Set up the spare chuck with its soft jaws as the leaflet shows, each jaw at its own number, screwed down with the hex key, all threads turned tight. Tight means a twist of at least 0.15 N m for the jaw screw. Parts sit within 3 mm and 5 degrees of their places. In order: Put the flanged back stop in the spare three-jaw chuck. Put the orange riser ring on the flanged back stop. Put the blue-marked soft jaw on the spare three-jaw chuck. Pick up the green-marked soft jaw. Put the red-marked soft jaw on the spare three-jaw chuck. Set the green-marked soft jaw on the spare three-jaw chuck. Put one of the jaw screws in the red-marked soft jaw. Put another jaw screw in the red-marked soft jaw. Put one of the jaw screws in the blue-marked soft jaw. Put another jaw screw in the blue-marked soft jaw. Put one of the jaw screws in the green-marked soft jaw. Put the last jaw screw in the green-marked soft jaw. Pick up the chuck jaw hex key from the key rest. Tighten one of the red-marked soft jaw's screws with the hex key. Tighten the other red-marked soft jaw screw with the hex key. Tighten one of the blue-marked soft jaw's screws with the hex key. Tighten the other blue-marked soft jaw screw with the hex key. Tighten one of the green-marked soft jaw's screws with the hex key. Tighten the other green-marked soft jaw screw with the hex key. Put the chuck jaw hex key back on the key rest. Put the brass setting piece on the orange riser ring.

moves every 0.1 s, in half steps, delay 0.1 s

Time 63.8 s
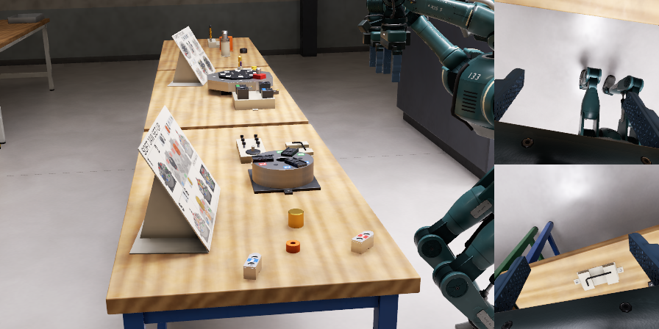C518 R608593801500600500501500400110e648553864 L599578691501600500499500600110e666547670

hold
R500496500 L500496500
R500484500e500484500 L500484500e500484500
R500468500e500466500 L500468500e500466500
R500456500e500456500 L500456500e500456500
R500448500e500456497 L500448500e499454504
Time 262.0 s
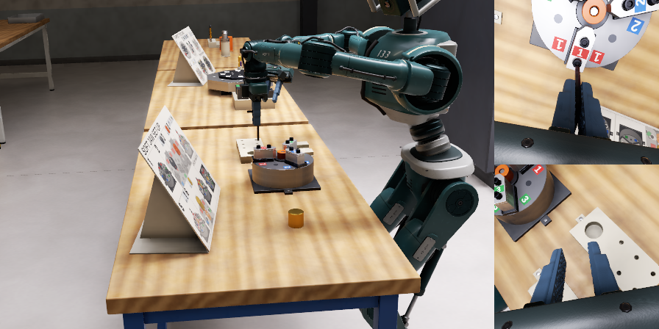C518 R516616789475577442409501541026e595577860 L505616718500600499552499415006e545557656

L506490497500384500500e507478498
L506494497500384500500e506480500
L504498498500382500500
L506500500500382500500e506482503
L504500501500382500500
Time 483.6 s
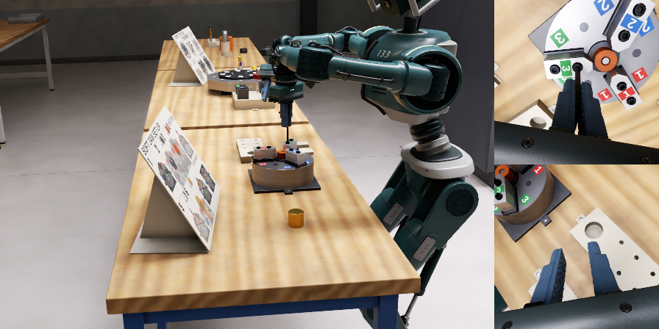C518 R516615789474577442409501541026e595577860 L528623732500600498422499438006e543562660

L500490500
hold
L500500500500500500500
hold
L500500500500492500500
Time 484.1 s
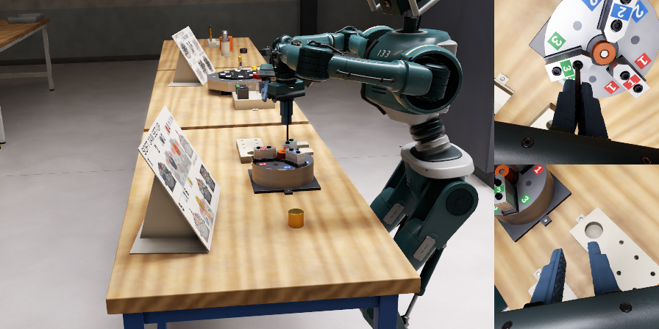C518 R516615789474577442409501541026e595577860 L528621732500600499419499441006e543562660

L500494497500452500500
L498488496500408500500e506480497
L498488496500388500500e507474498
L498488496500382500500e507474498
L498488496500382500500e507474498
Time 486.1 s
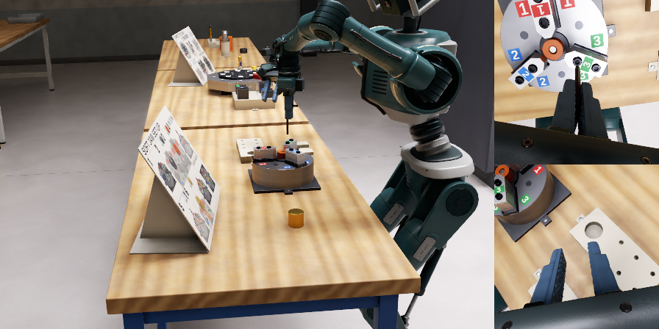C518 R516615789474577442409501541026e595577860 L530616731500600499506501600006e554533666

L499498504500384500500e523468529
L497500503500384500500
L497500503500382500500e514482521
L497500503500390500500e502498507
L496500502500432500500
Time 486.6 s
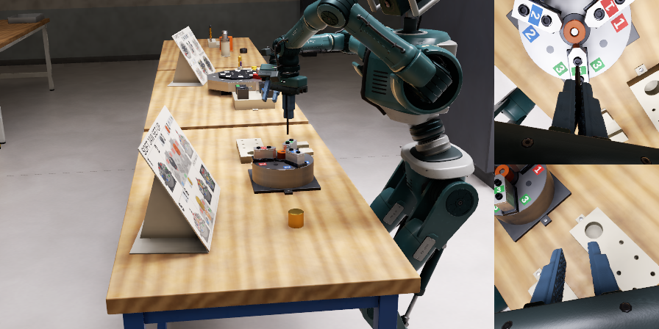C518 R516615789474577442409501541026e595577860 L529616732500600499409500542006e558528672

hold
hold
L501500501500500500500
hold
hold
L500518500
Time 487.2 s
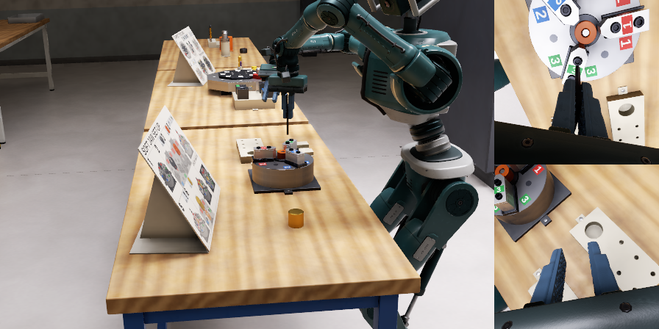C518 R516615789474577442409501541026e595577860 L529616732500600499406500533006e558528672

L501536499
L501530499
L500514500
L500508500
L500508500
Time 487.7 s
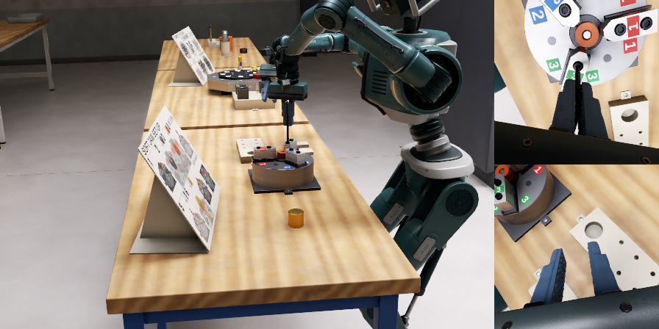C518 R516615789474577442409501541026e595577860 L529622732500600499406500533006e556530673

hold
hold
hold
L503500500500544500500
L504500498500590500500
L504500496501606499500
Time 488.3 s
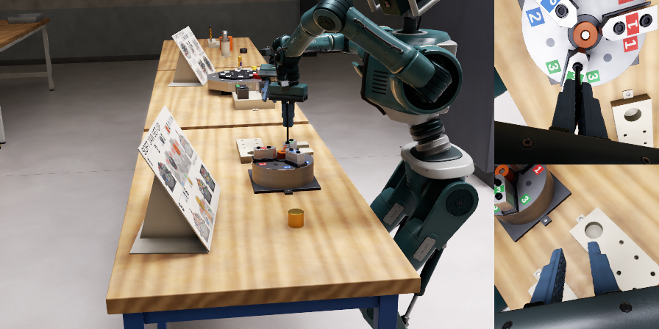C518 R516615789474577442409501541026e595577860 L530623732499600499416500554006e554533670

L503500497501604499500e482528475
L503500497499606499500
L501500496500606500500
L501500496501606499500e486528477
L500500494501606499500
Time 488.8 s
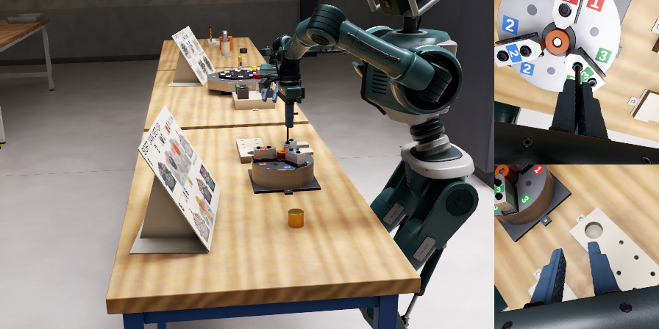C518 R516615789474577442409501541026e595577860 L530623730500600499510501600006e550541664

L498500496500606500500
L497500497500606500500e490526488
L497500497500606500500
L497500497500608500500e491524492
L496500499500606500500
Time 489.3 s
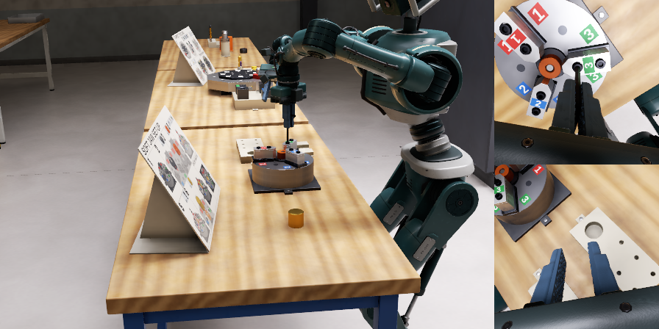C518 R516616789475577442409501541026e595577860 L529623729500600499590500544006e547549660

L497500500500606500500e493522493
L496500502500606500500
L496500502500606500500e494520495
L496500502501606499500
L496500504501606499500e494520497
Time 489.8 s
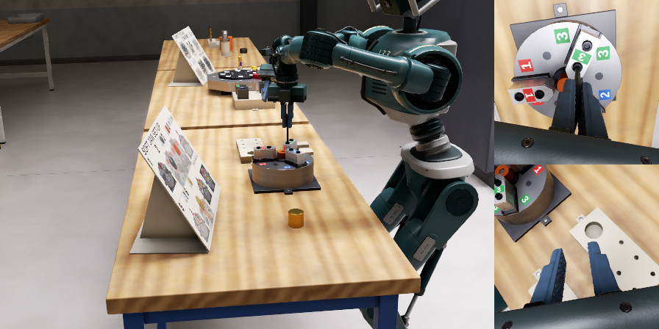C518 R516615789474577442409501541026e595577860 L528623729500600499590499457006e545555658

L496500504501606501500
L499500504501602501500
L499500504500576500500e499510499
L500500503500548500500
L500500503500534500500
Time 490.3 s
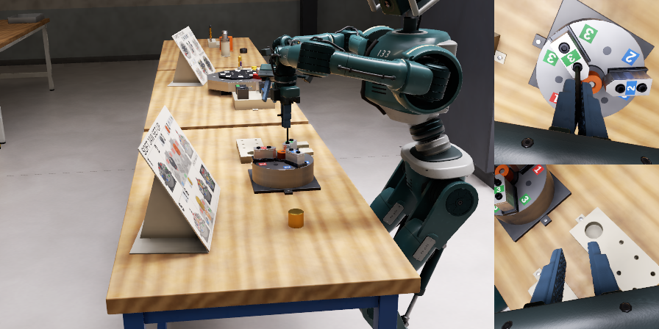C518 R516616789475577442409501541026e595577860 L527623730500600498527498404006e544559659

L500500503501532499500
L500500503501532499500
L500500503501532501500
L500500503501532501500
L500500503500530500500e500498500
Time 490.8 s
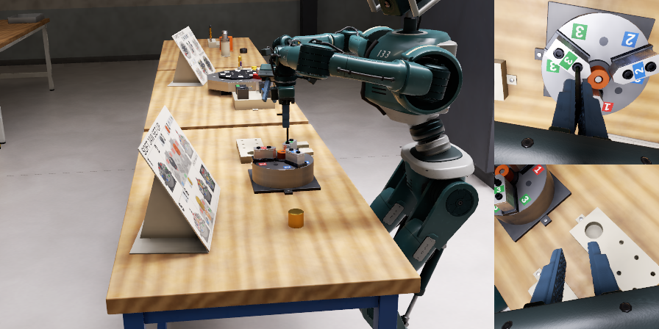C518 R516615789474577442409501541026e595577860 L528623731500600499497499400006e543561659

L499500501500524500500
L500500500500516500500
R500500500 L500500500500494500500
hold
hold
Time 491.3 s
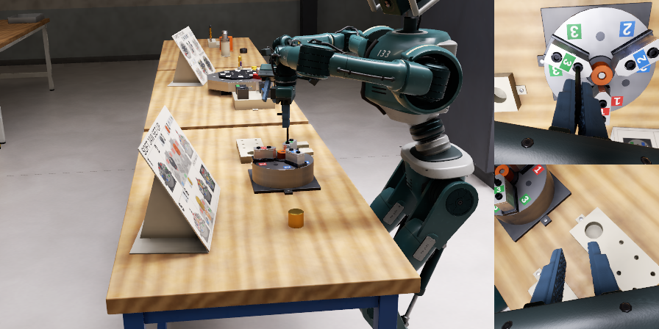C518 R516615789475577442409501541026e595577860 L527623731500600499488499401006e543560659

hold
hold
L493472496497488500500
L484448494492472500500
L480456490480440498500
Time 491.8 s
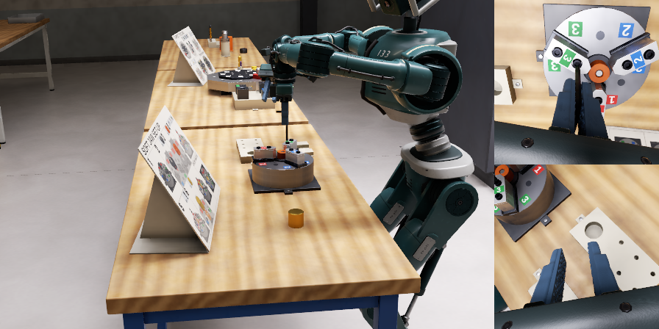C518 R516615789475577442409501541026e595577860 L526617730500600496498496400006e544557660

R498498493500500500504 L480480487473412494500e504474549
R491482454 L478492485471400490500e501488552
R486462411 L478494485472398486500e499502548
R484454390 L477496487475398480500e498516541
R484454387 L477496490479398475500e496522534
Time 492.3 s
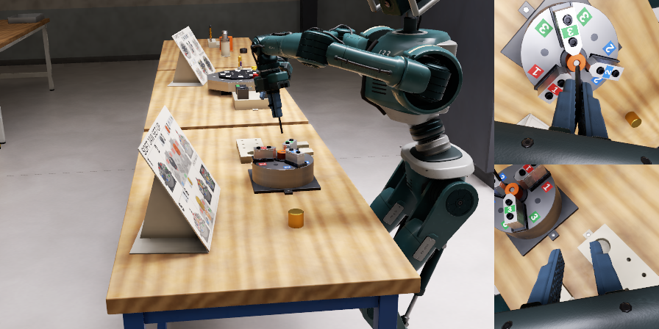C518 R513608770475577442409501541030e583573857 L519613726529594481578466448006e544556673

R482454389499500501500 L477494495485398472500
R482456389 L477494498492396471500
R483464395 L476494502499398469500
R483478403499502501500e428464442 L472492504504398469500e494526456
R484506426 L468492506510396471500
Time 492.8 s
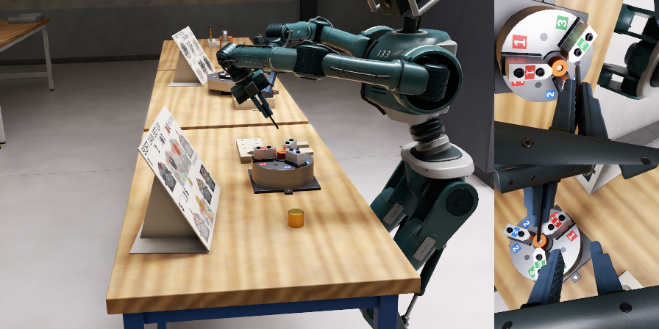C518 R509599744474577441409501541030e559563843 L514612727555582517578442524006e542565671

R485528454 L464490507516396474500e501536395
R491524478 L461490507522398476500e513546376
R497510494 L458488505523404483500e523540377
L473490503517440491500e522520420
Le510506471
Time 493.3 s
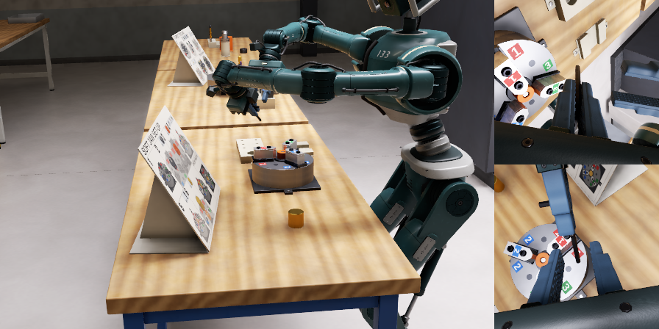C518 R507603737474577441409500541030e554563838 L504609728532565569527424559006e545573644

L500500503500498500500
hold
hold
R495512490499498499500
R491526483500498497492
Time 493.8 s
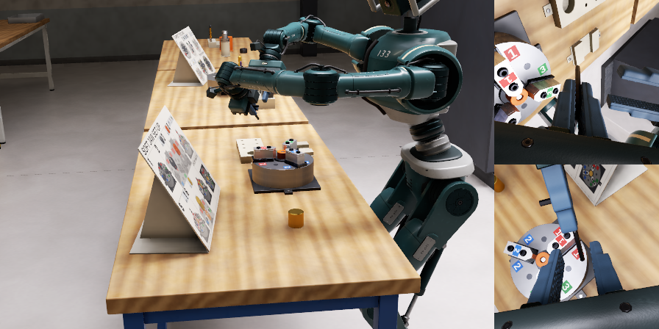C518 R507605736475576441409501540029e553563838 L504609728532565569526424559006e545573643

R491532481
R491530481
R491528481
R492524482
R495516487
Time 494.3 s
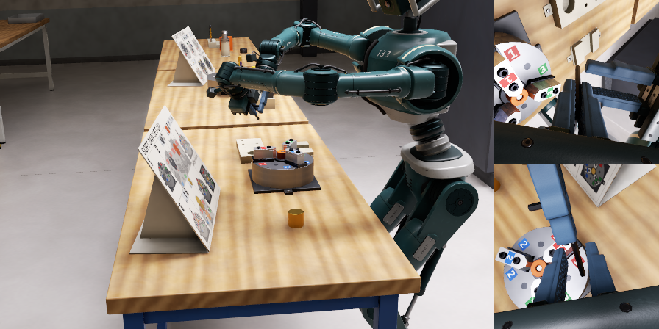C518 R504612731476577441409502540022e548566833 L504609728532565569526424559006e545573644

R498510493
hold
hold
hold
R500500500500500500478
hold
